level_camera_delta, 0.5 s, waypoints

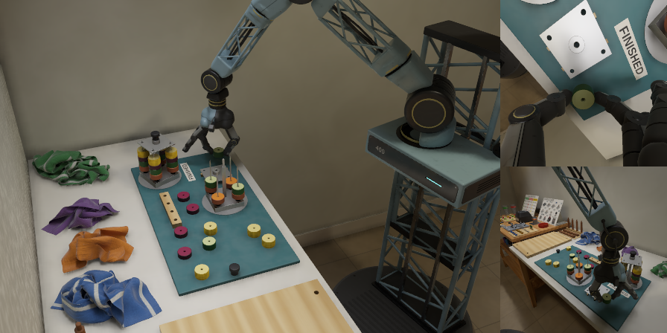R -115 1030 1686, -1 100 0, -97 -2 23, 33, tips 0 -30 176, 30 113 167, 0 26 178, -30 113 167. Camera 1104, 0 55 84, 100 0 0

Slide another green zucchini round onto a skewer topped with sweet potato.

R520430410500520500486t500506498i500485508m500492498r500487508
